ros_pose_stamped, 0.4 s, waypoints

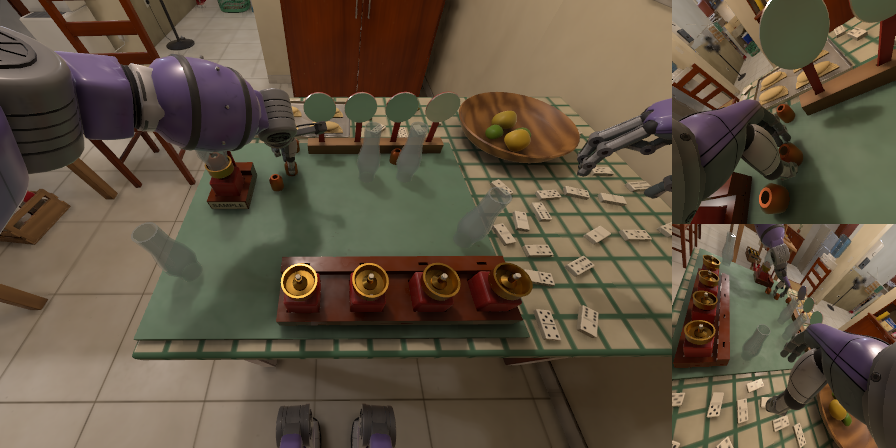R 435 -419 223, 0 1 -100, 58 81 0, 69, tips 15 4 124, 24 89 125, 6 89 125, -10 40 66. L 668 120 43, 0 0 -100, -96 -26 0, 34, tips 15 -21 125, 24 -70 126, 6 -70 125, -10 -40 66. Base. Head 0 56. Camera 175 0 481, 57 0 -83, 0 -100 0
right_pose: {position: {x: 0.4350, y: -0.4188, z: 0.2226}, orientation: {x: -0.304, y: -0.953, z: -0.003, w: 0.003}}
right_gripper: {position: 0.0693}
right_thumb: {thumb_x: 0.0148, thumb_y: 0.0044, thumb_z: 0.1243}
right_index: {index_x: 0.0237, index_y: 0.0888, index_z: 0.1252}
right_middle: {middle_x: 0.0064, middle_y: 0.0888, middle_z: 0.1254}
right_ring: {ring_x: -0.0098, ring_y: 0.0401, ring_z: 0.0659}
left_pose: {position: {x: 0.6685, y: 0.1195, z: 0.0427}, orientation: {x: -0.795, y: 0.607, z: 0.001, w: 0.002}}
left_gripper: {position: 0.0341}
left_thumb: {thumb_x: 0.0155, thumb_y: -0.0211, thumb_z: 0.1246}
left_index: {index_x: 0.0237, index_y: -0.0703, index_z: 0.1256}
left_middle: {middle_x: 0.0063, middle_y: -0.0702, middle_z: 0.1251}
left_ring: {ring_x: -0.0098, ring_y: -0.0404, ring_z: 0.0662}
base: {forward: 0.0000, left: 0.0000, turn_left: 0.000}
head: {pan: -0.001, tilt: 0.970}

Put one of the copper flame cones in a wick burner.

right_pose: {position: {x: 0.4347, y: -0.4184, z: 0.2224}, orientation: {x: -0.306, y: -0.952, z: -0.004, w: 0.003}}
right_gripper: {position: 0.0692}
right_thumb: {thumb_x: 0.0148, thumb_y: 0.0032, thumb_z: 0.1245}
right_middle: {middle_x: 0.0063, middle_y: 0.0896, middle_z: 0.1256}
right_ring: {ring_x: -0.0098, ring_y: 0.0401, ring_z: 0.0661}
left_pose: {position: {x: 0.6685, y: 0.1197, z: 0.0426}, orientation: {x: -0.795, y: 0.607, z: 0.001, w: 0.002}}
left_gripper: {position: 0.0123}
left_thumb: {thumb_x: 0.0154, thumb_y: -0.0298, thumb_z: 0.1231}
left_index: {index_x: 0.0234, index_y: -0.0627, index_z: 0.1244}
left_middle: {middle_x: 0.0064, middle_y: -0.0643, middle_z: 0.1247}
left_ring: {ring_x: -0.0098, ring_y: -0.0406, ring_z: 0.0657}
base: {forward: -0.0004, left: -0.0004, turn_left: 0.000}
head: {pan: -0.002, tilt: 0.968}
